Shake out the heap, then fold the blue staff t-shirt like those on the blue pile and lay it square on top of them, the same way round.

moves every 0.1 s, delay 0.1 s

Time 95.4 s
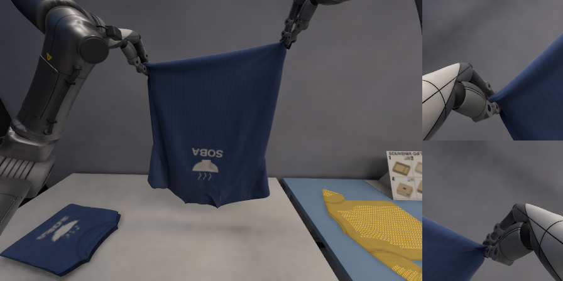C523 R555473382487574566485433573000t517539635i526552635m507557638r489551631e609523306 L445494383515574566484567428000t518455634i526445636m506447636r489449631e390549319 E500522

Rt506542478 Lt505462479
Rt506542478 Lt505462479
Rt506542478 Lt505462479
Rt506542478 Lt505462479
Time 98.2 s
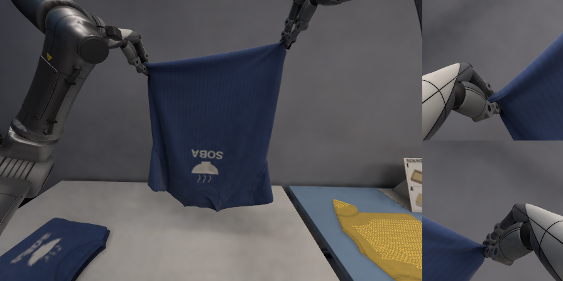C523 R555473382487574566485433573000t516539635i526552635m507557638r489551631e609523306 L445494383515574566484567428000t518455634i526445636m506447636r489449631e390549319 E500522

R500505527504504500500t506542478 L502508530504501499500t505462479
R500506530504505501500t506542478 L502509534504501499500t505462479
R501505529504505501500t506542478 L502508533504501499500t505462479
R501505528505505500500t506542478 L502508532505501499500t505462479
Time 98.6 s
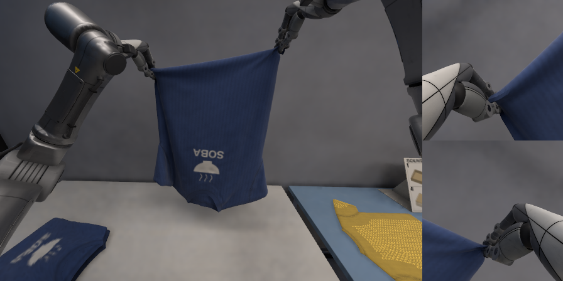C523 R556476394491571570490430570000t517539635i526552635m507557638r489551631e607524308 L446498396516571569484571431000t518455634i526445636m506447636r489449631e392554320 E500522

R501505527505505500500t506542478 L502508531505500499500t505462479
R501505528505505501500t506542478e489510511 L501507531505500499500t505462479
R501506529504505501500t506542478e489505509 L502507532505501499500t505462479
R501506529504505500500t506542478e491499505 L502509533504501499500t505462479
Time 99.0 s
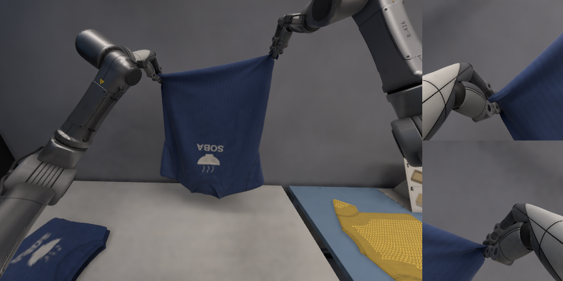C523 R557478407495567574495426567000t517539635i526552635m507557638r489551631e604527312 L447501411518567572484575435000t518455634i526445636m506447636r489449631e396558323 E500522

R501504528505505500500t506542478e490498505 L502509533504501499500t505462479
R500504528505505501500t506542478e489497505 L502507531505501499500t505462479
R500504525505504501500t506542478e489497505 L501506528505500499500t505462479
R501504521504503500500t506542478 L501506523504500499500t505462479
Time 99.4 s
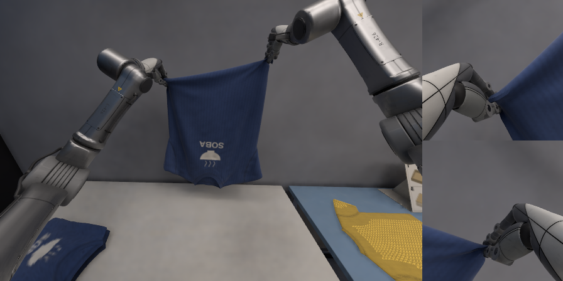C523 R557480419500563577500423563000t517539635i526552635m507557638r489551631e600525313 L448505424520563575484577439000t518456634i526445636m506447636r489449631e402560325 E500522

R501505519503503500500t506542478 L501505519503500499500t505462479
R500505519503503500500t506542478e489497504 L501504518503500499500t505462479
R500505518503503500500t506542478e489496504 L500505519503500499500t505462479
R501504517503502500500t506542478e488497505 L500505519503500499500t505462479
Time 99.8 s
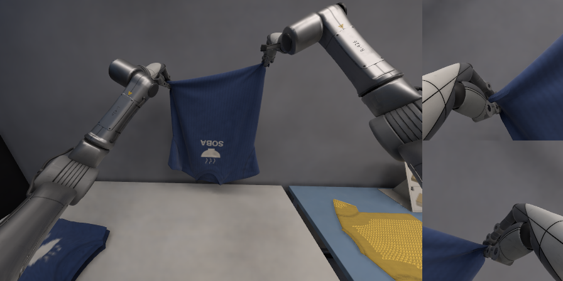C523 R558483430503560580502420560000t517539635i526552635m507557638r489551631e596524315 L449507435520560578485580442000t518456634i526445636m506447636r489449631e406561327 E500522

R500505518503502500500t506542478e486496505 L500505518503499499500t505462479
R500505519503503500500t506542478e483496505 L500505518503499499500t505462479
R500505519503503500500t506542478 L501505519503500500500t505462479
R500505518503502500500t506542478 L500505519503500500500t505462479
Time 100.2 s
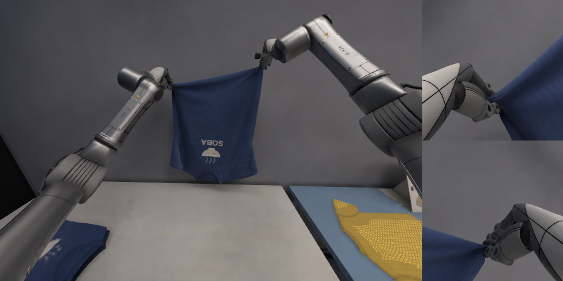C523 R558485439506557582505418557000t517539635i526552635m507557638r489551631e592522316 L449510444521557580486582445000t518456634i526445636m506447636r489449631e411561328 E500522

R500505518503502499500t506542478e479497507 L500505518503500499500t505462479
R501505518503503499500t506542478e477495506 L501505518503500499500t505462479
R500508510502502500500t506542478e486500505 L500508511t505462479
R499515498500500501500t506542478 L500514499500500500500t505462479
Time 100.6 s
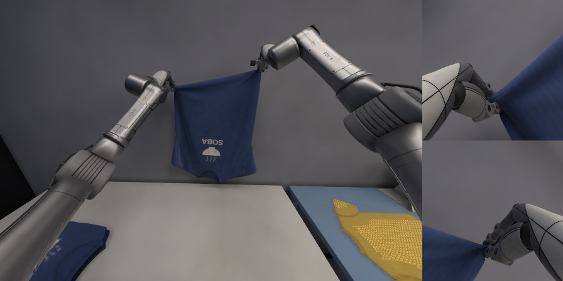C524 R559488447509554584506416554000t517539635i526552635m507557638r489551631e585521318 L450513453521554581486584448000t518456634i526445636m506447636r489449631e416559330 E500522

R501519490499499500500t506542478 L500519490499500500500t505462479
R501519488498498500500t506542478 L500520488498500501500t505462479
R500520488498498500500t506542478 L500520489498500501500t505462479
R499520489497498501500t506542478 L499520490498500500500t505462479
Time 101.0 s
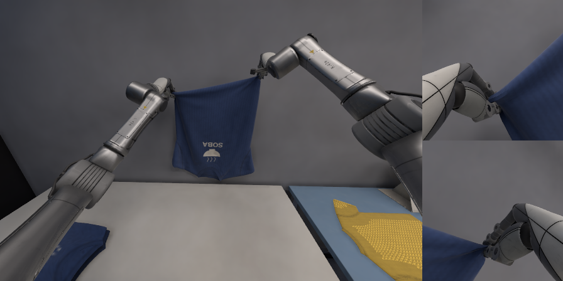C523 R559496445508555583505417555000t517539635i526552635m507557638r489551631e591525318 L450521450521556581486583446000t518456634i526445636m506447636r489449631e414566329 E500522

R499522486496498501500t506542478 L499522486497500500500t505462479
R499522479496498500500t506542478 L499523479496500501500t505462479
R499523474496498500500t506542478 L499523475496500501500t505462479
R499523472495499500500t506542478 L499522473496500501500t505462479
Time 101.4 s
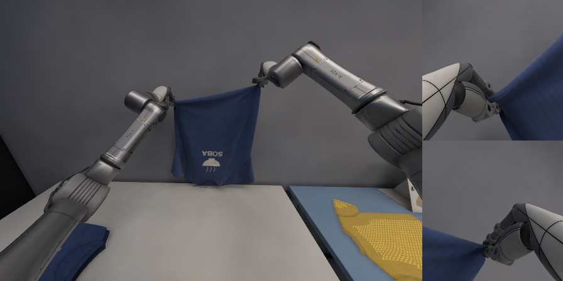C524 R558507438506559581504419559000t517539635i526552635m507557638r489551631e599530315 L449531443520559578485581443000t518455634i526445636m506447636r489449631e410575326 E500522

R499523473495498500500t506542478 L499523474496501501500t505462479
R499523474495498500500t506542478 L499524475495501501500t505462479
R499523475495498500500t506542478 L499524475495500501500t505462479
R499523474495498500500t506542478 L499523475495500501500t505462479e485515489
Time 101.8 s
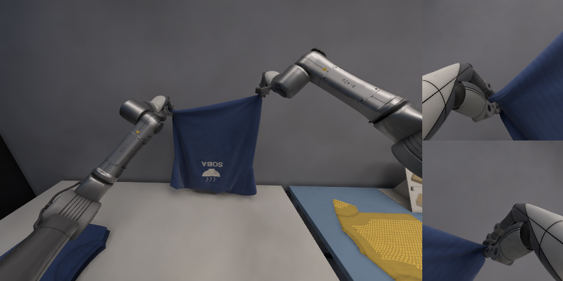C523 R558517428504564577502423564000t517539635i526552635m507557638r489551631e609534311 L449542433519564574484577438000t518456634i526445636m506447636r489449631e403586322 E500522

R499523474495498500500t506542478 L498523474496501501500t505462479
R499523473495499500500t506542478 L499523474496501501500t505462479
R499523474495499500500t506542478 L498524475495500501500t505462479
R499523474495498500500t506542478 L499524475495500501500t505462479
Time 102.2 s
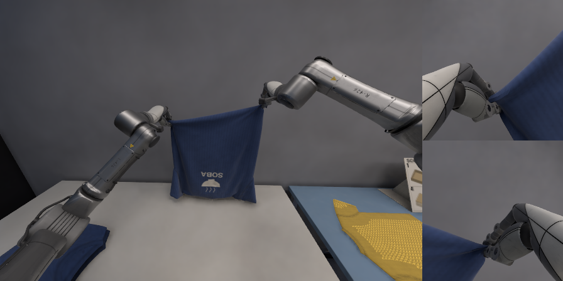C523 R557527417502568573501427568000t517539635i526552635m507557638r489551631e617537305 L448552423518568571483573434000t518455634i526445636m506447636r489449631e397593317 E500522

R499524475494498500500t506542478 L499524475495501502500t505462479
R499523474494498500500t506542478 L499523475495501502500t505462479
R498523474495498500500t506542478 L499523475495500501500t505462479
R499523474495498500500t506542478 L499524474495500501500t505462479
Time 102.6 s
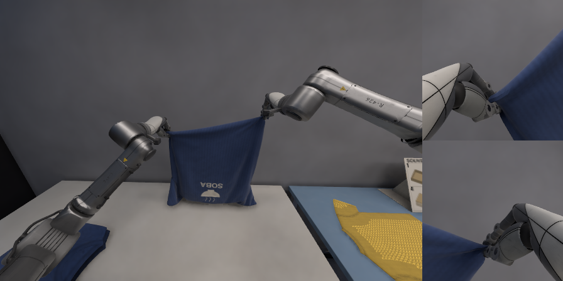C523 R557538407500573568499432573000t517539635i526552635m507557638r489551631e623539300 L448562412517573566482569430000t518455634i526445636m506447636r489449631e392600311 E500522

R499523475495498500500t506542478 L499524475495500501500t505462479
R499524474495499500500t506542478e509509492 L499523475495500501500t505462479
R499524474495499500500t506542478e509513493 L499523475496500501500t505462479
R499523475495498500500t506542478e509514493 L499524475496501501500t505462479
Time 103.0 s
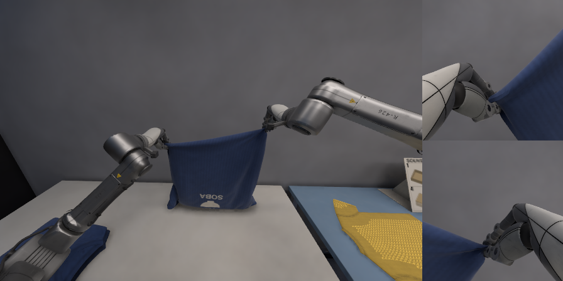C523 R556549396499577564498436577000t517539635i526552635m507557638r489551631e628541295 L447573402516577562481564425000t518455634i526445636m506447636r489449631e388607305 E500522

R499523475495498500500t506542478e509508491 L499524475495501501500t505462479
R499523474495498500500t506542478e507504491 L499524475495500501500t505462479
R499523474495498500500t506542478e507505491 L499524475495500501500t505462479
R499523475495498500500t506542478e507505491 L499524475495500501500t505462479
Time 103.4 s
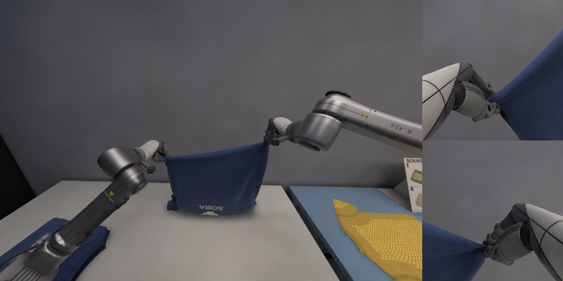C523 R556559386497581559496441581000t517539635i526552635m507556638r489551631e633545291 L447584392515581557480559422000t518455634i526445636m506447636r489449631e384613298 E500522

R499524475495499500500t506542478 L499523475495500502500t505462479
R499524475496499500500t506542478 L499523475496500501500t505462479
R499517481497499499500t506542478 L499517481497500501500t505462479
R499507490498499499500t506542478 L499508491t505462479
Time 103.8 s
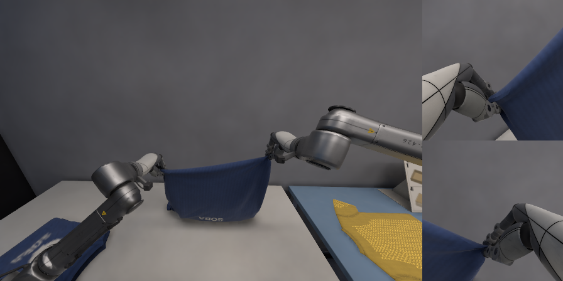C523 R555569377496584554494445584000t517539635i526552635m507556638r489551631e636547286 L447593383514584553479555419000t518455634i526445636m506447636r489449631e382619290 E500522

Rt506542478 Lt505462479
Rt506542478 Lt505462479
Rt506542478 Lt505462479
Rt506542478 Lt505462479
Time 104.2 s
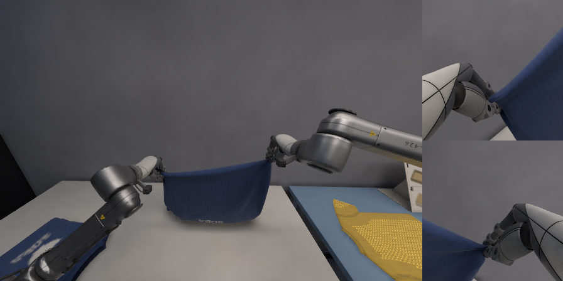C523 R555571375496585553493447584000t517539635i526552635m507556638r489551631e637547285 L446595381513585552479553418000t518455634i526445636m506447636r489449631e381620289 E500522

R500498498t506542478 Lt505462479
R500497498t506542478 L499497497t505462479
Rt506542478 Lt505462479
R499498498t506542478 Lt505462479
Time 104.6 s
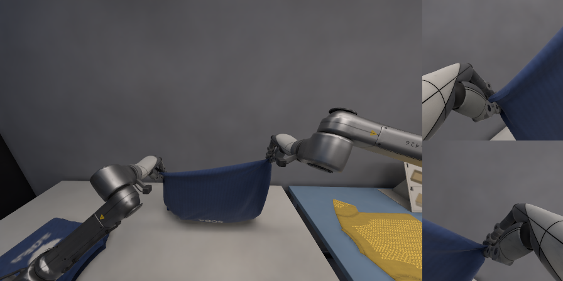C523 R555570374496585553493447584000t517539635i526552635m507556638r489551631e637547285 L446595380513585552479553418000t518455634i526445636m506447636r489449631e381620289 E500522

Rt506542478 Lt505462479
Rt506542478 Lt505462479
Rt506542478 Lt505462479
Rt506542478 Lt505462479 E500509
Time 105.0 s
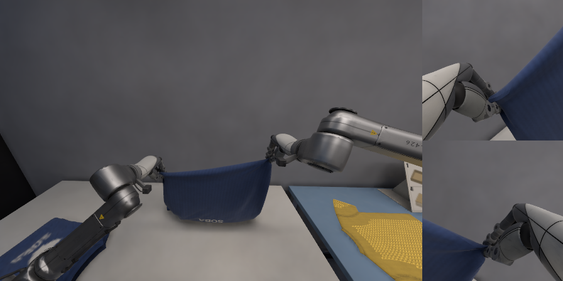C523 R555570374496585553493447585000t517539635i526552635m507556638r489551631e637547285 L446595380513585552479553418000t518455634i526445636m506447636r489449631e381620289 E500522

Rt506542478 Lt505462479 E500532
Rt506542478 Lt505462479 E500559
Rt506542478 Lt505462479 E500576
Rt506542478 Lt505462479 E500570
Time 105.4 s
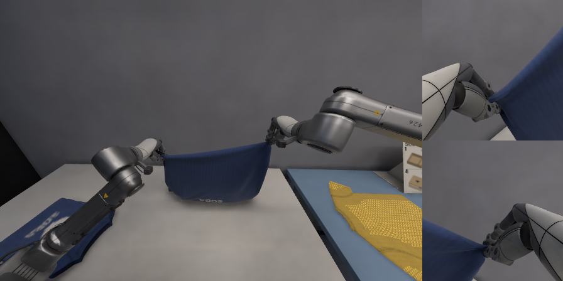C529 R555568374496585553493447585000t517539635i526552635m507556638r489551631e637544285 L446592381513585552479553418000t518455634i526445636m506447636r489449631e381618289 E500528

Rt506542478 Lt505462479 E500546
Rt506542478 Lt505462479
Rt506542478 Lt505462479
Rt506542478 Lt505462479
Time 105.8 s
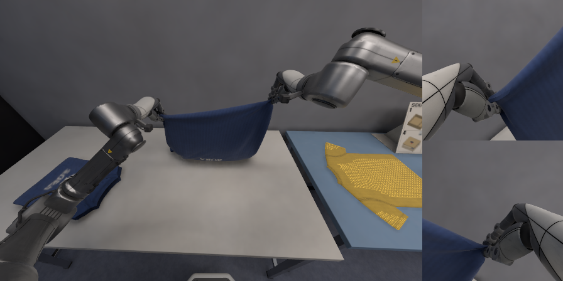C543 R555563375496585553493447585000t517539635i526552635m507556638r489551631e637539286 L447587382513585552479553418000t518455634i526445636m506447636r489449631e381612290 E500541

Rt506542478 Lt505462479
Rt506542478 Lt505462479
Rt506542478 Lt505462479
Rt506542478 Lt505462479 B498500500
Rt506542478 Lt505462479 B490500500
Rt506542478 Lt505462479 B476500500
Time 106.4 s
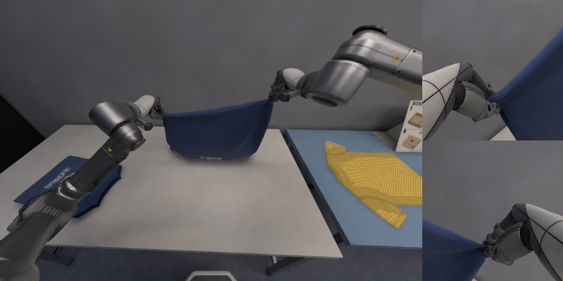C544 R555563375496585553493447585000t517539635i526552635m507556638r489551631e637539286 L447587382513585551479553418000t518455634i526445636m506447636r489449631e381612290 E500542

Rt506542478 Lt505462479 B460500500
Rt506542478 Lt505462479 B449500500
Rt506542478 Lt505462479 B443500501
Rt506542478 Lt505462479 B442500501
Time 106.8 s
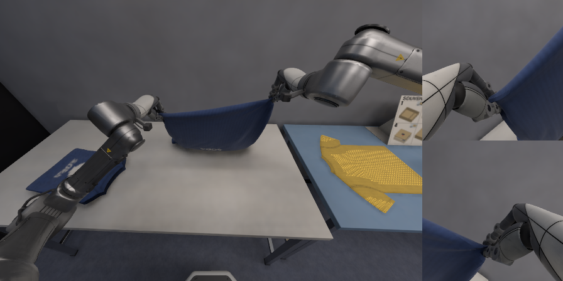C543 R555562374496585553493447584000t517539635i526552635m507556638r489551631e637539288 L446587381513585552479553418000t518455634i526445636m506447636r489449631e381612293 E500542

Rt506542478 Lt505462479 B445500500
Rt506542478 Lt505462479 B454500500
Rt506542478 Lt505462479 B466500500
Rt506542478 Lt505462479 B482500500
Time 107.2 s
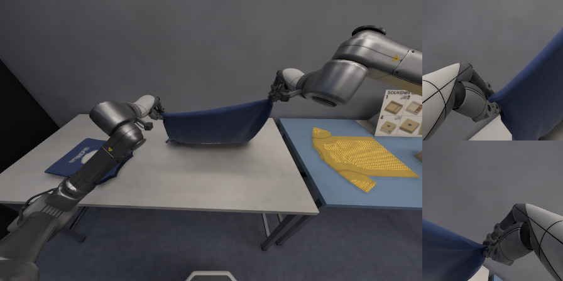C543 R555562376496585553493447584000t517539635i526552635m507556638r489551631e637539289 L447587383513585552479553418000t518455634i526445636m506447636r489449631e381612294 E500542

Rt506542478 Lt505462479
Rt506542478 Lt505462479
Rt506542478 Lt505462479
Rt506542478 Lt505462479
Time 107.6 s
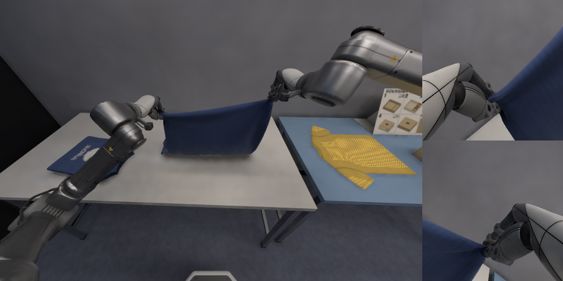C544 R555563376496585552493447585000t517539635i526552635m507556638r489551631e637539286 L447588382513585551479553418000t518455634i526445636m506447636r489449631e381612290 E500542

Rt506542478 Lt505462479
Rt506542478 Lt505462479
Rt506542478 Lt505462479
Rt506542478 Lt505462479
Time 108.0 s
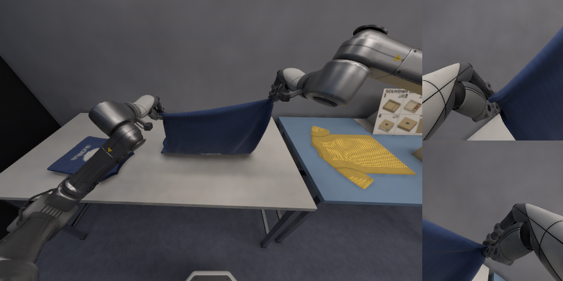C543 R556562375496585553493447584000t517539635i526552635m507556638r489551631e637539287 L447587382513585552479553418000t518455634i526445636m506447636r489449631e381612291 E500542

Rt506542478 Lt505462479
Rt506542478 Lt505462479
Rt506542478 Lt505462479
R499503495499500500500t506542478 L499503496499500500500t505462479
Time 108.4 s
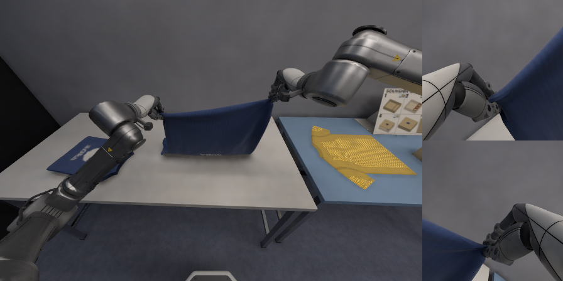C543 R555563375496585553493447585000t517539635i526552635m507556638r489551631e637539286 L447587382513585552479553418000t518455634i526445636m506447636r489449631e381612290 E500542

R499514489497499500500t506542478 L499513493497500501500t505462479
R498523483496499499500t506542478 L499522490496500501500t505462479
R498526481495499499500t506542478 L499524487496500501500t505462479
R498526480495498500500t506542478 L499525486495500501500t505462479
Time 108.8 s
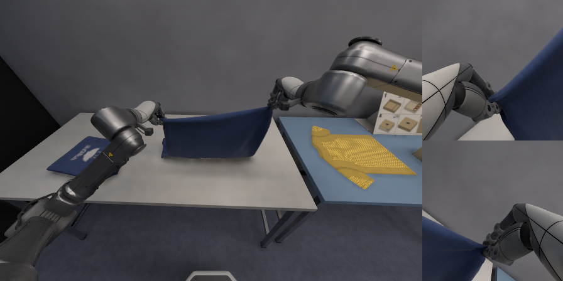C543 R555570371496587549492451587000t517539635i526552635m507556638r489551631e638540285 L446594379512587548478550416000t518455634i526444636m506447636r489449631e380614288 E500542

R499527480495498500500t506542478 L499525487495500501500t505462479
R499527480495499499500t506542479 L499525488495500501500t505462479
R498527481494499499500t506542479 L499525488495501501500t505462479
R498527481494498499500t506542478 L499525488495501501500t505462479
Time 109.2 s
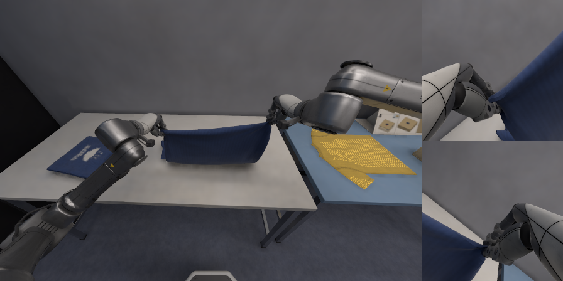C543 R554581363496590543490457590000t517539635i526552635m507556638r489551631e639543283 L446605374511590542477543413000t518455634i526444636m506447636r489449631e380618282 E500542

R498526481495498499500t506542478 L498525488495500501500t505462479
R498526480495499500500t506542478 L498525487495500502500t505462479
R498527480494499500500t506542479 L499525487495500502500t505462479
R498527480494498499500t506542479 L499525488495500501500t505462479
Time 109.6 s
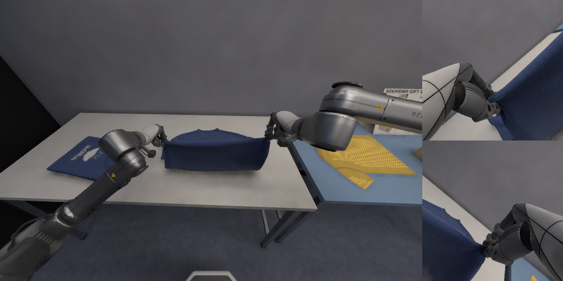C543 R553593355495593536488464592000t517539635i526552635m507556638r489551631e641546281 L445616369509593535476536410000t518455634i526444636m506447636r489449631e379622276 E500542

R498527481495498499500t506542478 L499525488494500501500t505462479
R498527481495499499500t506542478 L499525488494500501500t505462479
R498527480495499499500t506542478 L499525487495500501500t505462479
R499522483496499500500t506542479 L499521489496500501500t505462479
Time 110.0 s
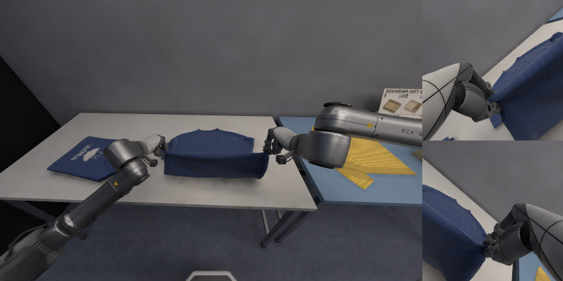C543 R553605347496596529486471595000t517539635i526552635m507556638r489551631e641551281 L445627364508596528476529407000t518455634i526444636m506447636r489449631e379624270 E500542

R499511490497499500500t506542479 L499511494t505462479
Rt506542479 L499503498t505462479
Rt506542479 L499500499t505462479
Rt506542479 Lt505462479
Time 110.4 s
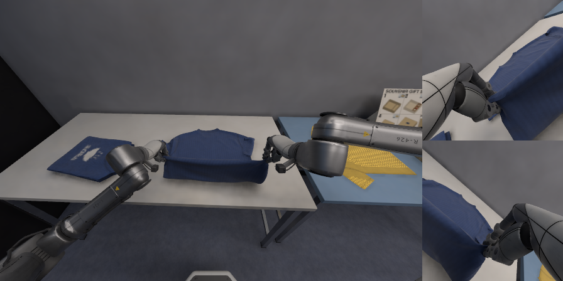C543 R552610343496597525484474595000t517539635i526552635m507556638r489551631e641553280 L444632362507597525476526407000t518455634i526444636m506447636r489449631e379626267 E500542

R500499499t506542479 Lt505462479
Rt506542479 Lt505462479
Rt506542479 Lt505462479
Rt506542479 Lt505462479
Rt506542479 Lt505462479
Rt506542479 Lt505462479
R500492504501500500500t506542479 L500492504501500500500t505462479
R500479515504501500500t506542479 L500480511503500499500t505462479
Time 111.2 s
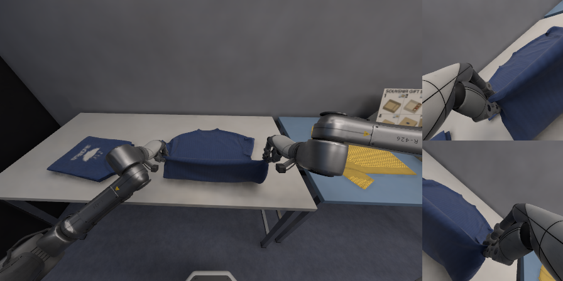C543 R553610343496597525484474595000t517539635i526552635m507556638r489551631e642553280 L444632362507597525476526407000t518455634i526444636m506447636r489449631e379626267 E500542

R501470524505502501500t506542479 L500471517505500499500t505462479
R501467526505502501500t506542478 L500468519505500499500t505462479
R501466525505501501500t506542478 L501468520505500499500t505462479
R501466525506501500500t506542479 L501467519506500498500t505462479e500486522
